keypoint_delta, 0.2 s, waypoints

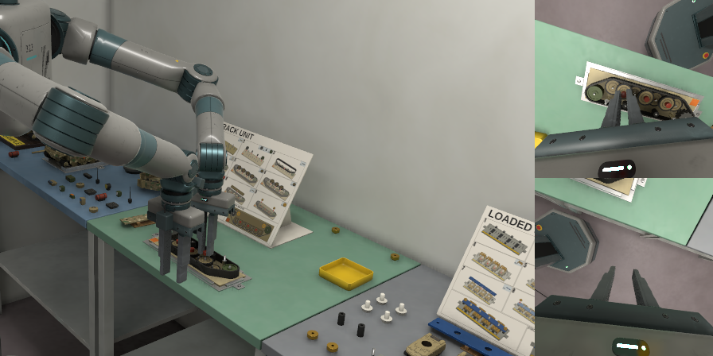R -153 731 1320, 0 100 1, 81 1 -59, 40. L -98 796 1576, 0 100 0, -93 0 37, 13. Base. Camera 1658, 3 35 94, 100 -8 0

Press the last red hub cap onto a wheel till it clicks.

R500500500 L500507501512499496488499505 B500500500
